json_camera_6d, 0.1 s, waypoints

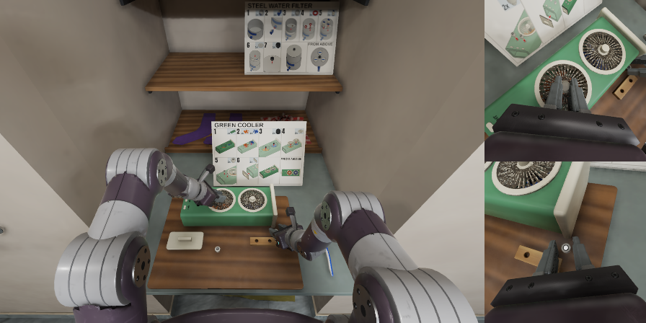R 132 262 843, -29 9 95, 90 -30 31, 30. L -86 138 863, 50 28 82, 62 55 -57, 16. Base. Camera 813, 0 -72 -69
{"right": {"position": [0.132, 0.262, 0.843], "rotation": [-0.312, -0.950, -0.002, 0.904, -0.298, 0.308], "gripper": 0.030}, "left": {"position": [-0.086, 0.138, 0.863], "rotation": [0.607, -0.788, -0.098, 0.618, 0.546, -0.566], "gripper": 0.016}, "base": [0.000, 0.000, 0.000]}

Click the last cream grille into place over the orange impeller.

{"right": {"position": [0.131, 0.264, 0.846], "rotation": [-0.314, -0.950, -0.003, 0.903, -0.299, 0.308], "gripper": 0.030}, "left": {"position": [-0.086, 0.137, 0.863], "rotation": [0.613, -0.784, -0.100, 0.611, 0.551, -0.568], "gripper": 0.000}, "base": [0.000, 0.000, 0.000]}
